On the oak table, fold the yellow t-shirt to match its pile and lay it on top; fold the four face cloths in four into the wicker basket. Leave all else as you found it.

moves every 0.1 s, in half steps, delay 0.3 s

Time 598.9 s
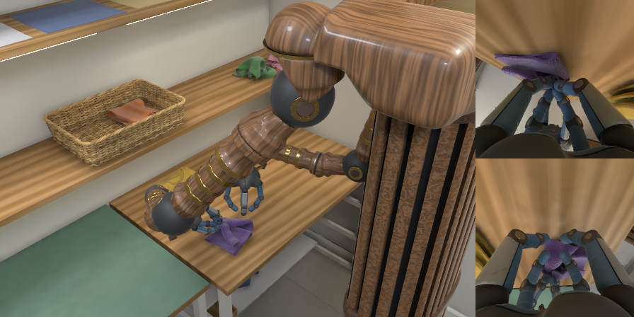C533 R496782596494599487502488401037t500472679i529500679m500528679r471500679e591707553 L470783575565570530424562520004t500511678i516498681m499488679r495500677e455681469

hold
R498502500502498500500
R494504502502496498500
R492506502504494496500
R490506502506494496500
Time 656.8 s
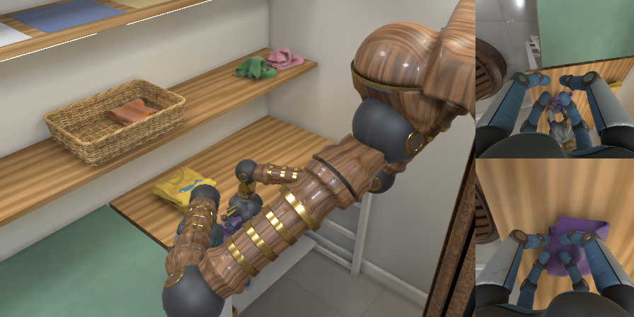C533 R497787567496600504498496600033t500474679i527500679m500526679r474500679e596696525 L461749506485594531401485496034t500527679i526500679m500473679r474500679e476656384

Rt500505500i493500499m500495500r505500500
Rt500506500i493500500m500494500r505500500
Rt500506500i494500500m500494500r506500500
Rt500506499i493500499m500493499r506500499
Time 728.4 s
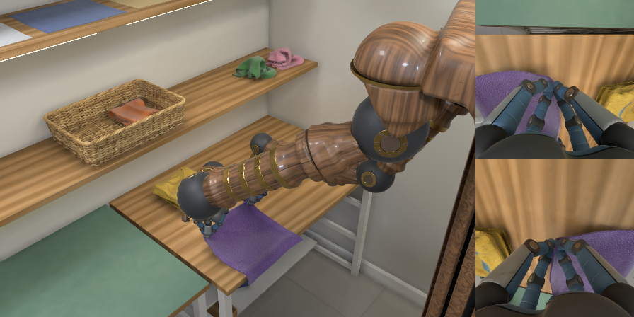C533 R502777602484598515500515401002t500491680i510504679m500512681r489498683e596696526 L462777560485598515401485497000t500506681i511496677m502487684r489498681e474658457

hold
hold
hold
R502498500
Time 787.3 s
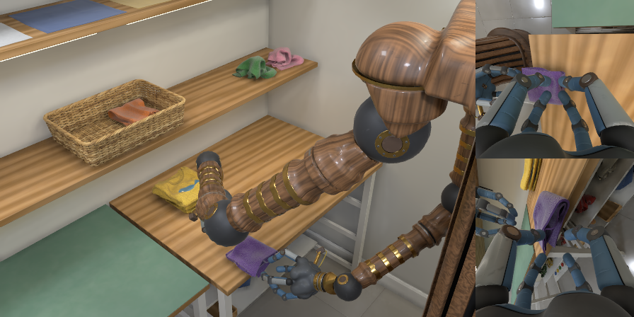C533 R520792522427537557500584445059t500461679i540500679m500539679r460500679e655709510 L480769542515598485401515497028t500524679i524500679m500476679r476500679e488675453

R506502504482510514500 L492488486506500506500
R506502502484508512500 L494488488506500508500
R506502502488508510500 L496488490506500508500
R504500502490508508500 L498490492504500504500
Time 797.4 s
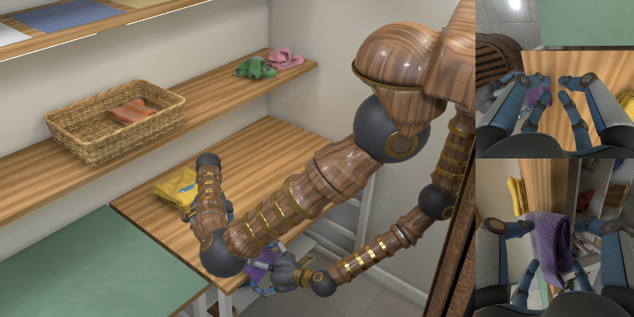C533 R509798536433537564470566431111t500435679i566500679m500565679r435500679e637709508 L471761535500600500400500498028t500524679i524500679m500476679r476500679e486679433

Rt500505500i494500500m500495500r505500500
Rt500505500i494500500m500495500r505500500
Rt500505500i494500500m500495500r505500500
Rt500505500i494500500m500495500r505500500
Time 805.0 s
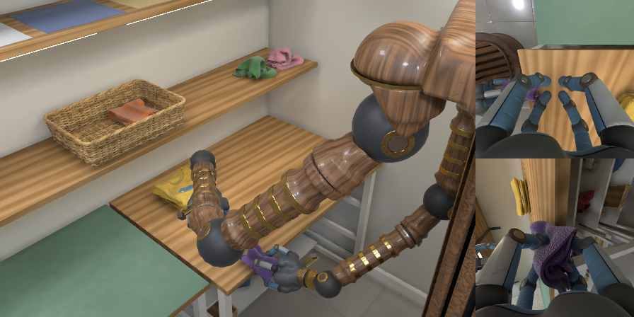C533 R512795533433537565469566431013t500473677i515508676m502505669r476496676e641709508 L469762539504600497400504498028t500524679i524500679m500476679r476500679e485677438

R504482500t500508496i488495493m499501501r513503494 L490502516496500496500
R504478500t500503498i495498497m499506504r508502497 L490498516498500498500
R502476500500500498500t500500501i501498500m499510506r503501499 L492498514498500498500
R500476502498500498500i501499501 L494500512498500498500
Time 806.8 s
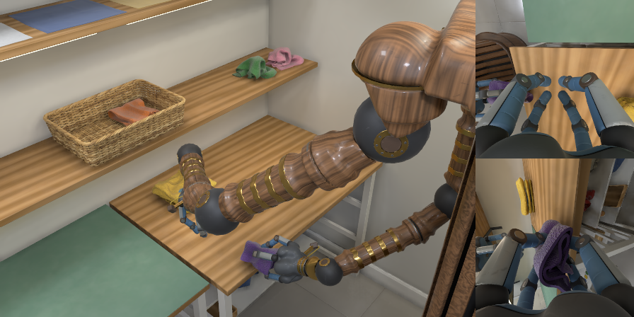C533 R512785533434540564471565429028t500471679i516501678m501518678r472501679e649709509 L462764547510599491400510498028t500524679i524500679m500476679r476500679e483669456

R482486528498500498500 L484494492502500502500
R480488530498500498500 L480494492e490490498
R478490532498500498500 L480494492502500502500
R476494534498500498500 L478492490
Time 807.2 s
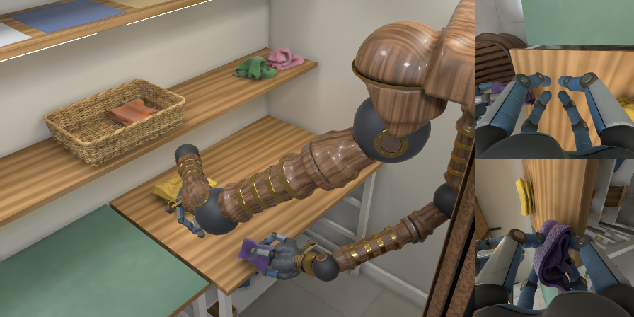C533 R510783536435542563472565429028t500471679i516501678m501518678r472501679e648709509 L460764546510599491400510498028t500524679i524500679m500476679r476500679e483669456

R478498536498500498500 L476492490502500502500
R478500534498500498500 L476492490
R478504534498500498500 L478494490500500502500
R478506532 L482494492500500504500
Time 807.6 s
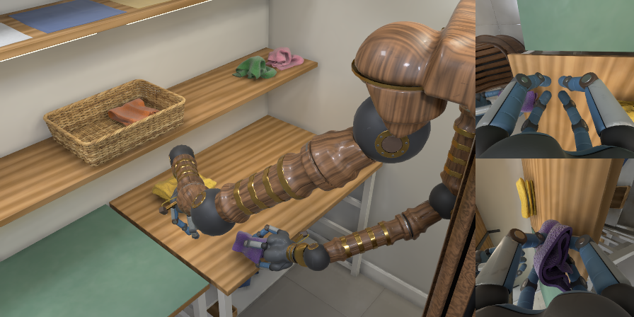C533 R504782543435544563473564428028t500471679i516501678m501518678r472501679e645709509 L455763545509599492400509498028t500524679i524500679m500476679r476500679e481668454

R480506528498500500500 L484494492
R484506524498500498500 L486496494502500502500
R490506520498500498500 L488496494
R494500510
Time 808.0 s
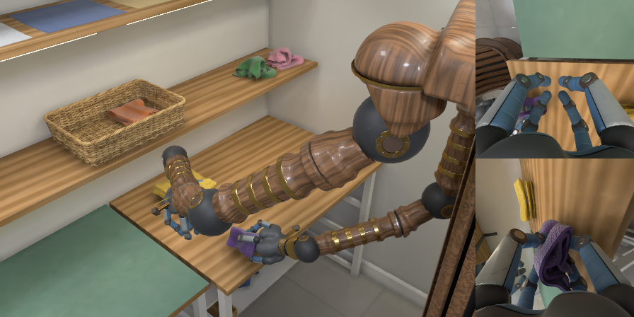C533 R499783551436545562474563427028t500471679i516501678m501519678r472501679e640709510 L449762543507599493400507498028t500524679i524500679m500476679r476500679e479667452

hold
hold
hold
hold
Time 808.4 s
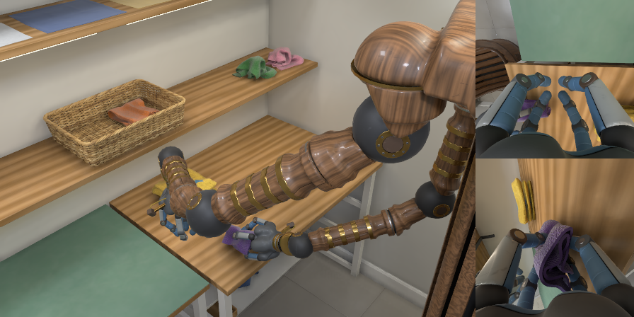C533 R496784555437547562475563426028t500471679i516501678m501519678r472501679e636709511 L446762542506600494400506498028t500524679i524500679m500476679r476500679e479666451

Rt500501499i501499500m499501500
Rt500490502i515499504m499515504r491499502
R502498502t500466503i544499506m499542505r465499503
Rt500455501i562500501m499558501r450499500
Rt500458498i548500498m499548498r454499497
Rt500475497i535500495m500535496
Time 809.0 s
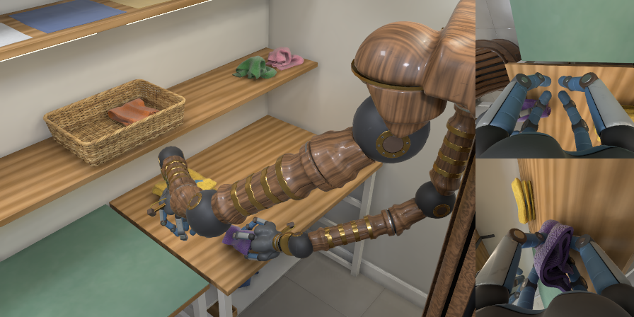C533 R496784555437547561475563426033t500468680i519500679m501521679r470501680e636709511 L446762542506600494400506498028t500524679i524500679m500476679r476500679e479666451

Ri530503496m502530496 L502498500
Ri529504496m504529496
R508514500i529506496m506529496
Ri529506496m506529496
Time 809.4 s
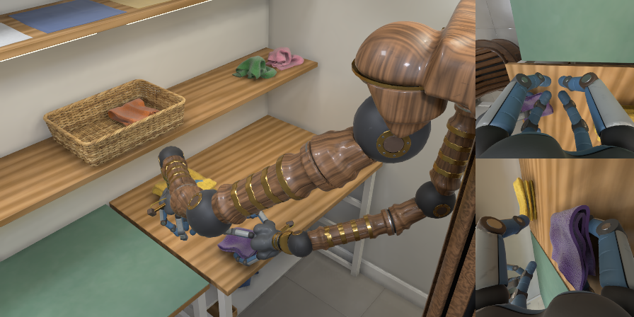C533 R495783555436546562475563426128t500419680i566497680m496566680r420500680e636709511 L446761542506600494400506498028t500524679i524500679m500476679r476500679e479666451

Ri530507496m507529496
Ri530508495m508530495
Ri531509495m509530495
Ri532509495m509531495
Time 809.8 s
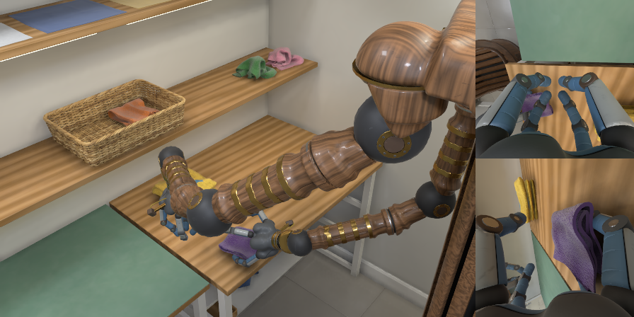C533 R495782555436546561474563426140t500416679i575495678m495576678r416500679e636709511 L446761542506600494400506498028t500524679i524500679m500476679r476500679e479666452

Ri532510495m510531495
Ri533511495m511532495
Ri533512495m512532495
Ri533512494m512533494
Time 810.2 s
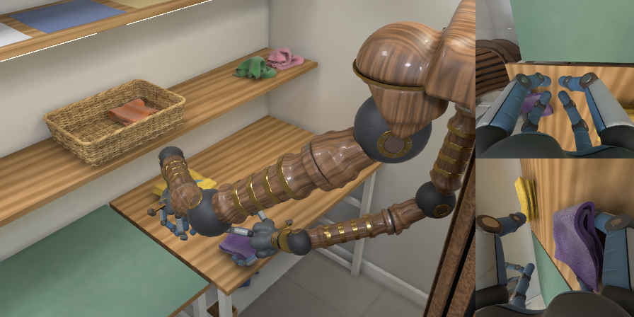C533 R494781555436546561474562426144t500415679i579495678m495579677r416500679e636709511 L446761542506600494400506498028t500524679i524500679m500476679r476500679e479666452

Ri533513493m512533494
Ri533513493m512533494
Ri534514493m513533494
Rm513533493
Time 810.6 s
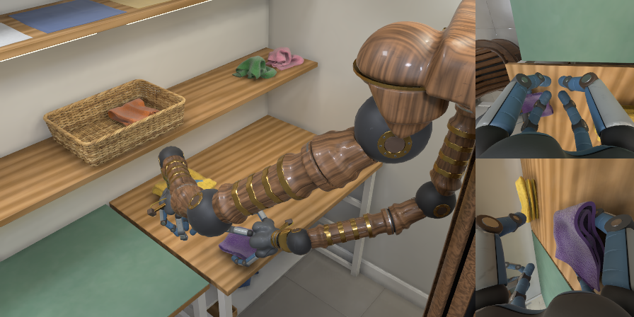C533 R494781555436546561475562426147t500415679i582496678m497582678r416500679e636709511 L446761542506600494400506498028t500524679i524500679m500476679r476500679e479666452

Ri534514492m513534492
R516532500i534515492
Ri535515492m513534492
R514532500i535515492m513535492
Ri535516492
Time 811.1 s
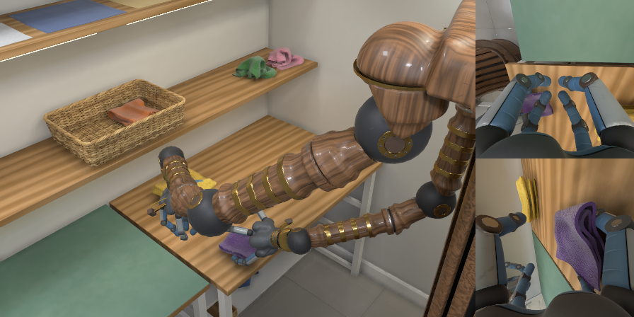C533 R494780555436546561475562426148t500415679i583498679m499583679r416500679e636709511 L446761542506600494400506498028t500524679i524500679m500476679r476500679e479666452

R514534502i535516491
Rm513536491
R514534504i535516491
R512534504i535517491
Rm513536491
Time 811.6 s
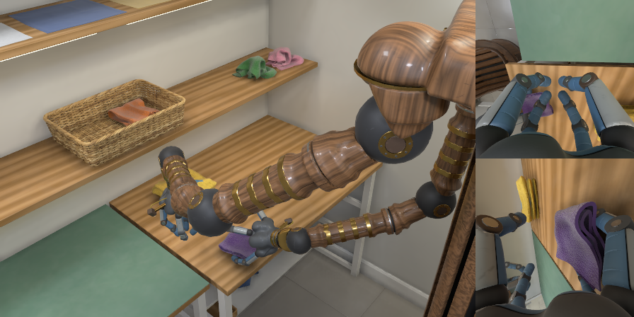C533 R494780555436546561475563426148t500415679i584498679m499583679r416500679e636709511 L447761542506600494400506498028t500524679i524500679m500476679r476500679e479666452

hold
R512534504i535517490
R512534506m514537490
R510532506i535518490
R510532506
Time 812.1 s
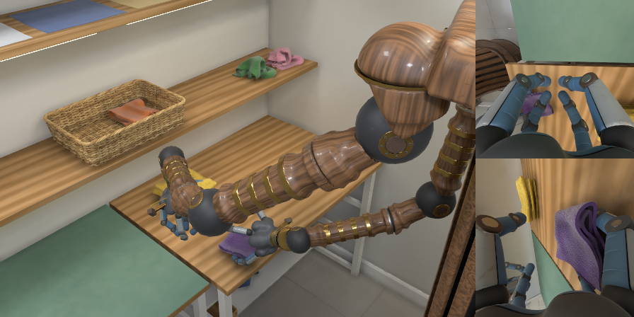C533 R494780555436547561475563426148t500415679i584498679m499583679r416500679e635709511 L447761542506600494400506498028t500524679i524500679m500476679r476500679e479666452

R510530506
hold
R510530506
R510528506
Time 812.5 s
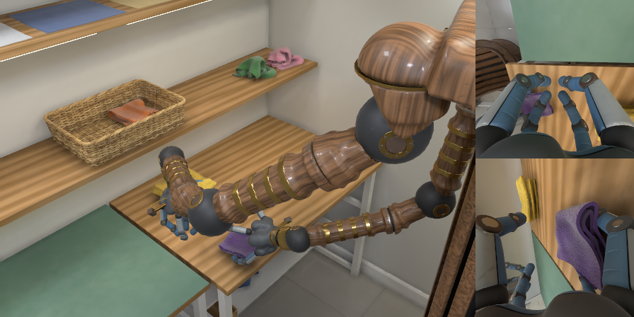C533 R493780556436547561476562426150t500415679i586500679m501585679r416500679e635709511 L447761542506600494400506498028t500524679i524500679m500476679r476500679e479666452

R510528506i532515491m511534491
R510528506
R510526506i530514492m509532492
Ri530513492
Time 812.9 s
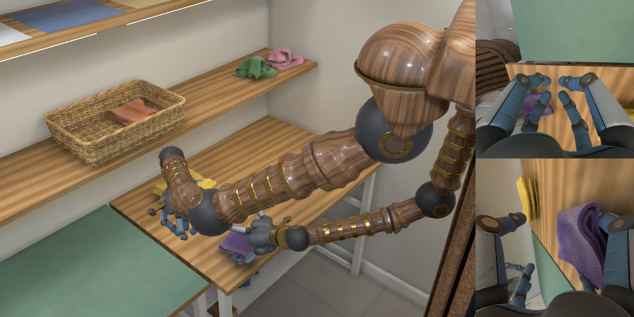C533 R493779556436547561476562426152t500415679i587502678m502587678r416500679e635709511 L447761542506600494400506498028t500524679i524500679m500476679r476500679e479666452

R510526504i529512492
R508524506i528511493m507529493
R508524506i527510493
R508522506i526509494m505527494
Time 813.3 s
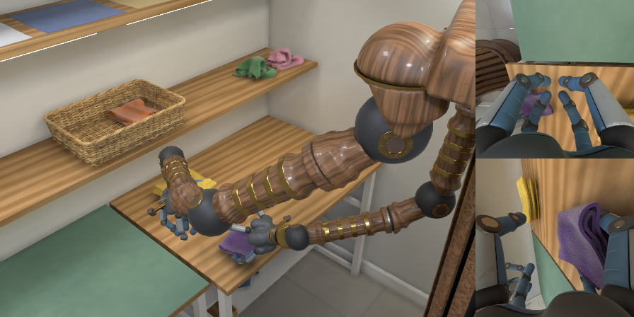C533 R493779556436548561476562426153t500415679i588504678m503588678r416500679e635709511 L446761542506600494400506498028t500524679i524500679m500476679r476500679e479666452

R508522506i525508494
R508520506i524507494m504525494
R508520506i523507495m503524495
R506518506i522506495m502522495
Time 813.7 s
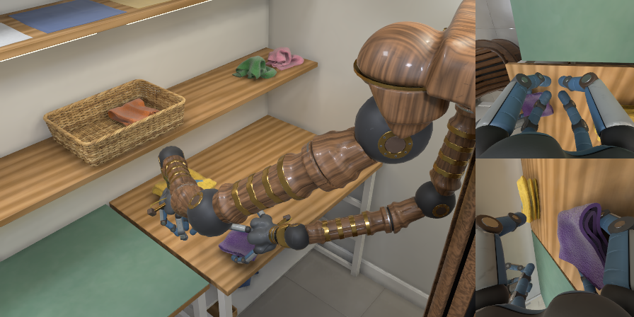C533 R493778557436548561476562426155t500415679i589505678m504590678r416500679e635709511 L446761542506600494400506498028t500524679i524500679m500476679r476500679e479666452

R506516506i521505495m502521495
R506516506i520504496m502518496
R506514508i519504496m502516496
R506512508i518503497m502514497
R504510508i516502496m502512497
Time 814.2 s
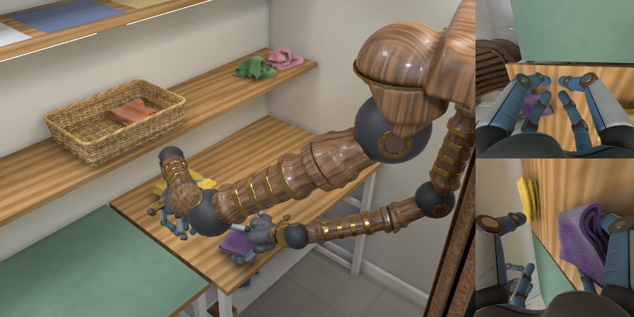C533 R493778557437548561476562426158t500415679i590506678m502593678r416500679e635709511 L446761542506600494400506498028t500524679i524500679m500476679r476500679e479666452

Ri515501497m501510498
R504508508i513501497m501507498
R504506508i512500498m501505499
Ri510499498m501502499
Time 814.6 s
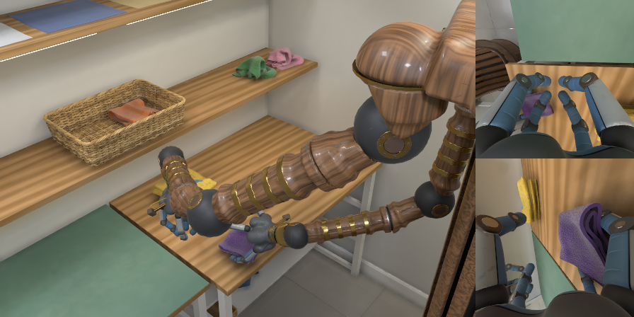C533 R492778557437548561476562426160t500415679i591506678m502595678r416500679e635709511 L446761542506600494400506498028t500524679i524500679m500476679r476500679e479666452

R504504506i508498499m501500500
Ri506498499m501498500
Ri503498500m501495501
Ri501499500m501494501
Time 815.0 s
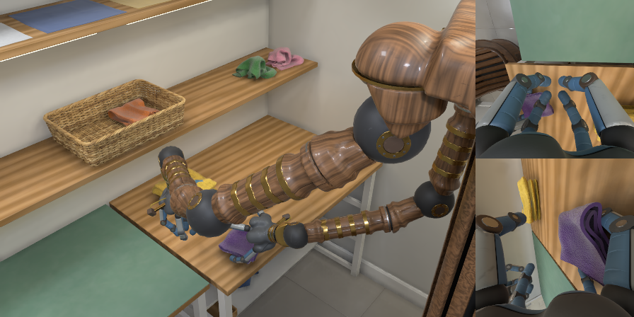C533 R492778558437548561475562426161t500415679i593503678m501596677r416500679e635709511 L446761542506600494400506498028t500524679i524500679m500476679r476500679e479666452

Ri499500500m500493501
Ri497500501m499493501
Ri496500501
Ri495500501
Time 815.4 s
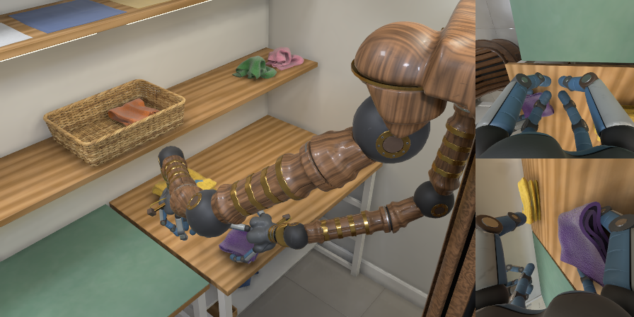C533 R492778558437547561475562426156t500415679i594500678m502591678r416500679e635709511 L446761542506600494400506498028t500524679i524500679m500476679r476500679e479666451

Ri494500500
Ri495500500
Ri496500500
hold
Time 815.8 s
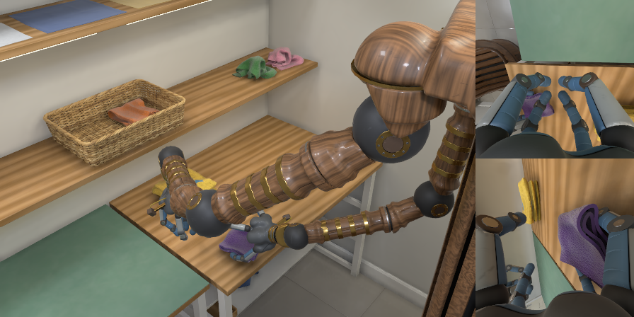C533 R492778558437547561475563426151t500415679i589500679m501586679r416500679e635709511 L446761542506600494400506498028t500524679i524500679m500476679r476500679e479666451

R502498500t500496499i503500500m499503500r496500500
R504494502t500491499i509500500m499509500r490500500
R504492502t500486500i514500500m500514500r485500500
R506492502t500485500i517500500m500517500r483500500
R506492502t500484500i516500500m500516500r484500500
R506494502i511500500m500512500
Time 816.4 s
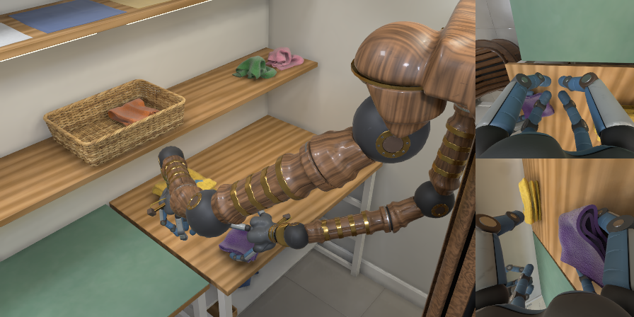C533 R493778559437547561475563426162t500409679i591500679m500591679r409500679e635709511 L446761542506600494400506498028t500524679i524500679m500476679r476500679e479666451

R508498502i509500499m501510499
R508500502t500498500i507501498
R508500502i507501498m502507497
R508500502i506502498m503506497
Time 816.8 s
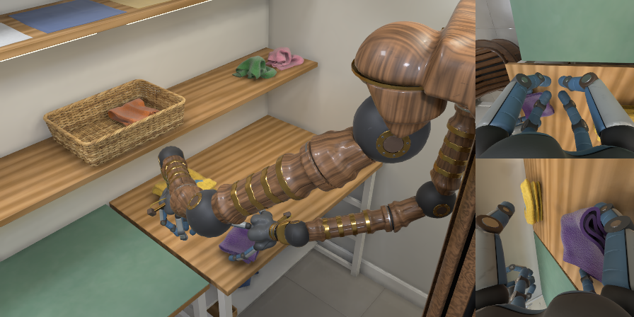C533 R493776559436547561475563426195t500391679i606499680m499606680r391500679e637709511 L446761542506600494400506498028t500524679i524500679m500476679r476500679e479666451

R508498502t500501500i506502498m503506497
R508498502
R506498502i504502498m503503499
R506498502
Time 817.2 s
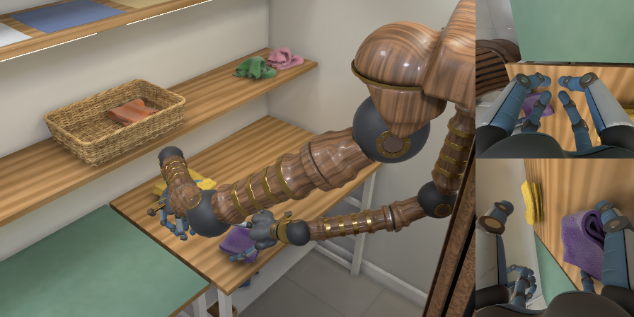C533 R494775559436547561475563426195t500389679i610499679m499611679r390500679e638709511 L446761542506600494400506498028t500524679i524500679m500476679r476500679e479666451

R508496502m503500500
R508496502i501501499
R506496502i499500500m502498500
R504496502i497499501
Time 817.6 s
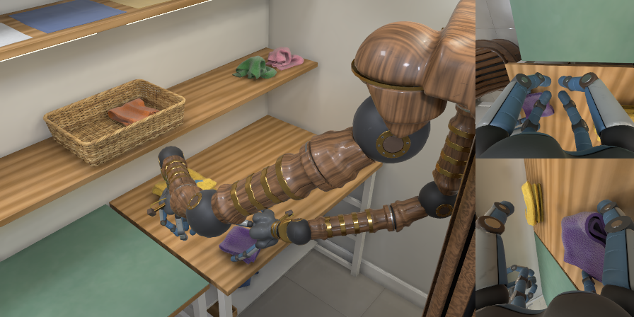C533 R495775560437547561475562426195t500391679i613501678m500614678r390500679e639709511 L446761542506600494400506498028t500524679i524500679m500476679r476500679e479666451

Ri497499501m498498501
R504496500i497499501m498498501
hold
R502498500
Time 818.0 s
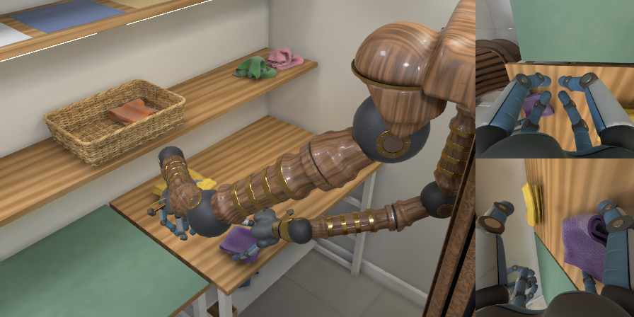C533 R496774560437547561475563426195t500390679i612501678m502612678r390500679e640709511 L446761542506600494400506498028t500524679i524500679m500476679r476500679e479666451

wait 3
R504496502498500502500
R508494504494500506500
R510492508494500508500
R510490508494500508500
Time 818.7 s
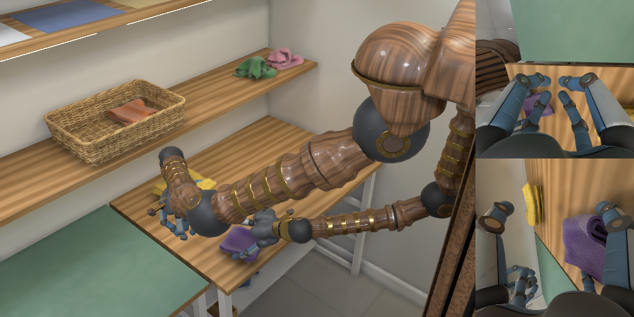C533 R496774560437547561475563426195t500390679i610500678m500610679r390500679e640709511 L446761542506600494400506498028t500524679i524500679m500476679r476500679e479666451

R510490510492500508500
R514492512490500508500
R518492516492500508500
R522492518492500510500
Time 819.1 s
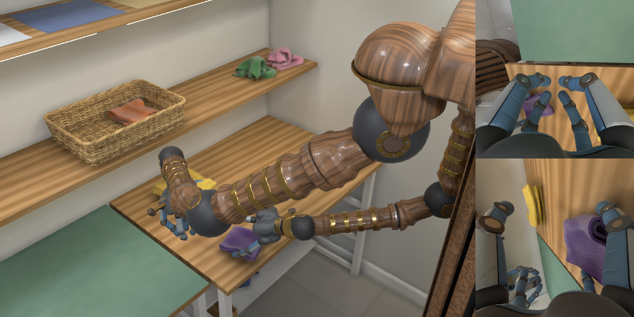C533 R497773562434546559472558424195t500390679i610500678m500610679r390500679e643709511 L446761542506600494400506498028t500524679i524500679m500476679r476500679e479666451

R524492520490500510500e526500508
R526492520490500510500
R526490520494500508500
R528486522496500504500
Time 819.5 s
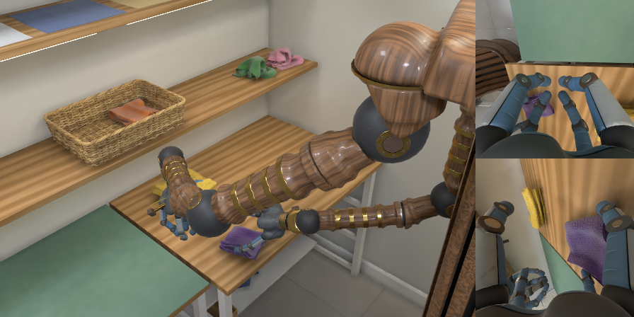C533 R500771565432546556468551420195t500390679i610500678m500610679r390500679e648709511 L446762542506600494400506498028t500524679i524500679m500476679r476500679e479666451

R520478516
R516474512500500502500
R512470510500500502500
R510470508
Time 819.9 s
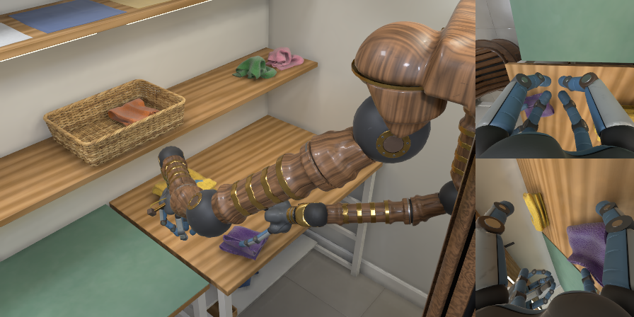C533 R505769569429546554466544417195t500390679i610500678m500610679r390500679e654709512 L446761542506600494400506498028t500524679i524500679m500476679r476500679e479666451

R508472506
R506476504
R504484502
hold
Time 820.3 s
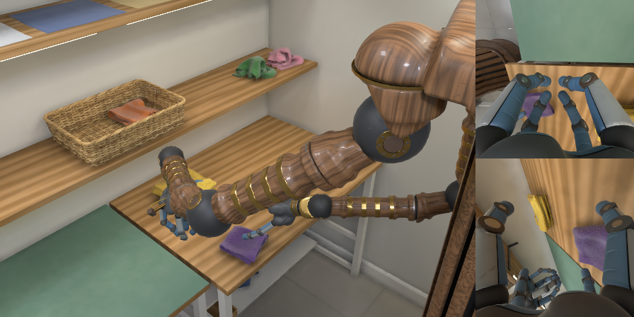C533 R508763572429546553466543417195t500390679i610500678m500610679r390500679e658709512 L446761542506600494400506498028t500524679i524500679m500476679r476500679e479666451

hold
hold
R502498500494500500500t500506500i493500500m500494500r506500500 L504498496502500500500
R504498500488500498500t500511500i488500500m500488500r511500500 L504498494
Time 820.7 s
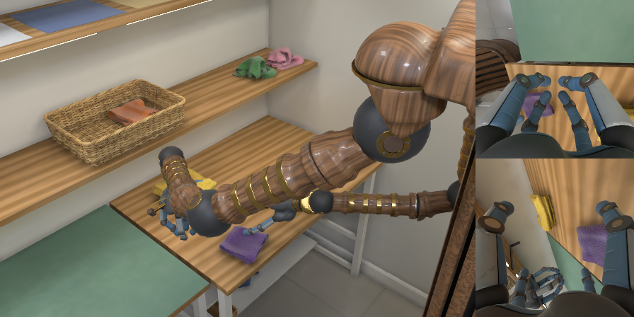C533 R508760572429546553466544417195t500390679i610500678m500610679r390500679e659709512 L446761542506600494400506498028t500524679i524500679m500476679r476500679e479666451

R504498500486500498500t500511500i488500500m500488500r511500500 L506498494502500500500
R504498502484500498500t500509500i488500500m500489500r511500500 L508498494504500500500
R504498502482500498500t500506500i488500500m500489500r511500500 L506498492
R504496500482500498500t500505500i488500500m500489500r511500500 L504498492504500500500
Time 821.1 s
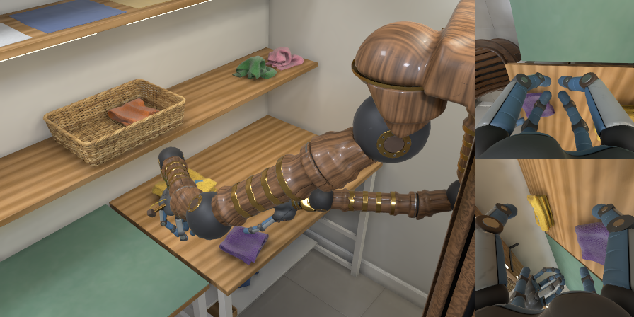C533 R508760572429549550466539414182t500399679i601500679m500601679r399500679e659709512 L447761541506600495400506498028t500524679i524500679m500476679r476500679e479667450

R504496500482502496500t500506500i488500500m500489500r511500500 L506496494504500500500
R504498500480502496500t500507500i488500500m500489500r511500500 L506498490504500500500
R504498502478502496500t500508500i488500500m500489500r511500500 L508498490504500500500
R504498502478502496500t500508500i488500500m500489500r511500500 L508498490504500500500
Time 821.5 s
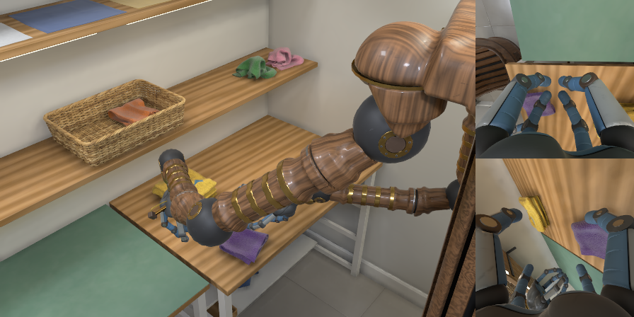C533 R509760572430557544466528410160t500408679i586500679m500588679r412500679e659709513 L447762540506600498400506499028t500524679i524500679m500476679r476500679e479669446

R504498502478504496500t500509500i488500500m500489500r511500500 L506498490504500500500
R504498502478504496500t500509500i488500500m500488500r512500500 L508498490504500500500
R504498502478504496500t500509500i488500500m500488500r512500500 L508498490504498500500
R504498500476506496500t500509500i488500500m500488500r512500500 L508498490506500500500
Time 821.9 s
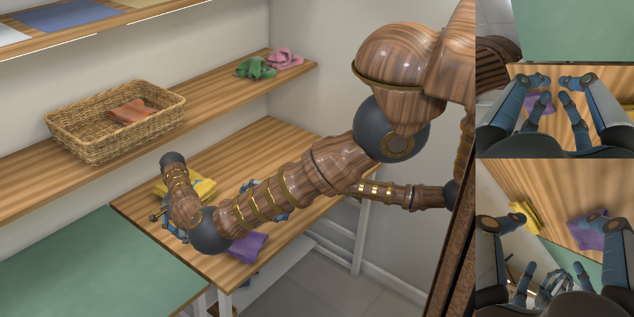C533 R509760572433565535465514407137t500417679i572500679m500574679r425500679e656709514 L448761538506600501400506499028t500524679i524500679m500476679r476500679e480671442

R504498500476506496500t500511500i488500500m500488500r512500500 L508498488506500498500
R504498502478508496500t500512500i488500500m500488500r512500500 L510498488504500498500
R504500502478510494500t500512500i488500500m500487500r513500500 L508498488504500500500e500502482
R502502502478510494500t500512500i495500500m500489500r512500500 L508498490506500500500
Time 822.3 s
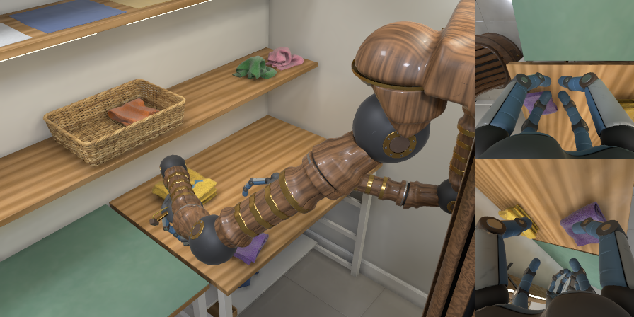C533 R510760572436572525461498408112t500429679i558500679m500561679r439500679e652709514 L450761536507600505400507499028t500524679i524500679m500476679r476500679e481673437

R502502502478512494500t500512500i495500500m500494500r506500500 L508498488506500500500
R504502502478514492500t500512500m500496500r504500500 L510498488506500500500
R502502500480514492500t500503499i494500498m500493498r507500498 L508498486506500500500
R502504500482514492500t500511496i480500493m500480493r520500493 L508498488506500500500
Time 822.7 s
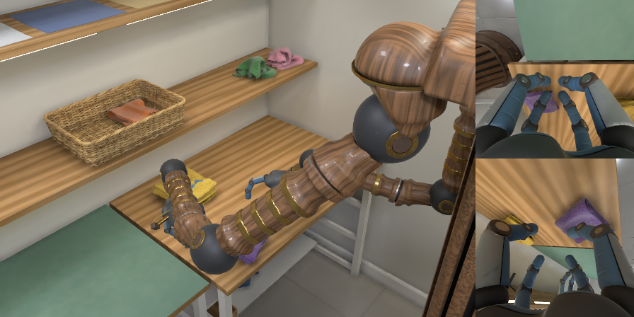C533 R510761572440578517454484412082t500445679i546500679m500546679r454500679e647709514 L451761534507599509400507499028t500524679i524500679m500476679r476500679e482675431

R502506500482516492500t500504500i500500501m499500500r499500500 L510498488506500500500
R500506500480516492500t500507499i494500499m500494498r506500498 L510498488504500500500
R500506500480516490500t500499502i510500503m500511503r490500503 L510498488504500500500
R500506502482516490500m500507502 L508498488506498498500
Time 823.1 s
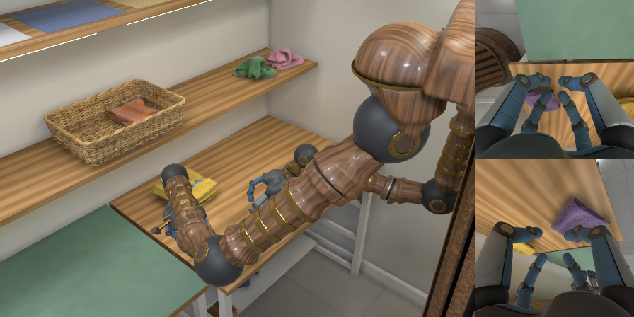C533 R511762572447584511444474422058t500456677i534500675m500534676r466500676e641709515 L452761531507599513400507499028t500524679i524500679m500476679r476500679e484677426

R500506502482516490500i507500502 L508500488506498498500
R500508500482518490500 L510498488506500500500
R500508500484518492500 L510498488506500500500
R500508500484518492500 L510498488506500500500
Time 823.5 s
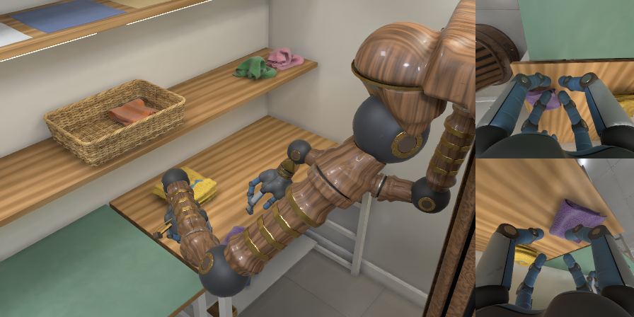C533 R510764572454588505432468434066t500457679i542500678m500542678r459500678e634709516 L454761529508598517400508498028t500524679i524500679m500476679r476500679e487680421

R500508500484518490500 L508498488504500500500
R498508500484518490500 L508498488504500500500
R498508500486518490500 L508498488504500500500
R498508500486516490500 L510500490504500500500
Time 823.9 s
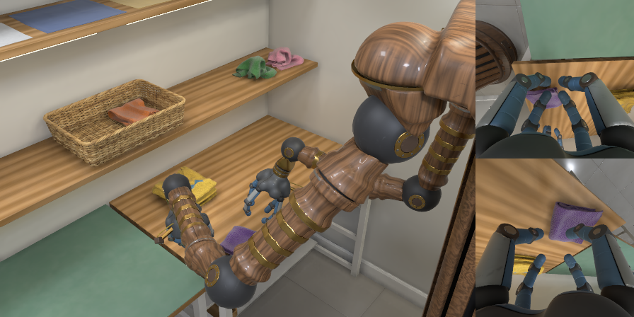C533 R510766572460592499422465448067t500457679i543500679m500543679r457500678e628708517 L455761526508597522400508499028t500524679i524500679m500476679r476500679e490682415

R500508500488516490500 L508498490506500500500
R500508500488518488500 L508498490
R500508500488518488500 L508498490504500500500
R498506500490516490500 L508498492504500500500
